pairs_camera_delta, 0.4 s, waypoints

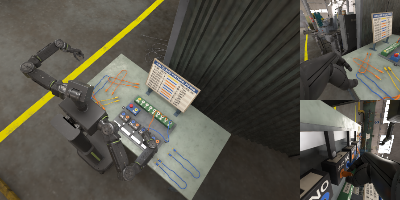R -22 280 1623, 25 -26 93, -88 -46 11, 1, tips 8 31 104, 13 51 106, 6 38 53, -9 36 47, -18 34 43. L -579 -344 1611, 26 77 58, -80 51 -32, 14, tips 13 -20 105, 13 -58 106, 6 -36 62, -8 -34 55, -18 -33 50. Base. Camera 1652, 10 -42 -90

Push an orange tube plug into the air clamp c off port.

R: position x=+1 y=+5 z=+8 rotation rx=-0.3 ry=+0.2 rz=+0.0 grip=-1 thumb thumb_x=+9 thumb_y=+29 thumb_z=-14 index index_x=+6 index_y=-31 index_z=-16 middle middle_x=+0 middle_y=+0 middle_z=+0 ring ring_x=+0 ring_y=+0 ring_z=+0 little little_x=+0 little_y=+0 little_z=+0 | L: position x=+1 y=+0 z=+0 rotation rx=+0.0 ry=-0.1 rz=+0.0 thumb thumb_x=+0 thumb_y=+0 thumb_z=+1 index index_x=+0 index_y=+0 index_z=+1 middle middle_x=+0 middle_y=+0 middle_z=+0 ring ring_x=+0 ring_y=+0 ring_z=+0 little little_x=+0 little_y=+0 little_z=+0 | base forward=+0 left=+0 turn_left=+0.0
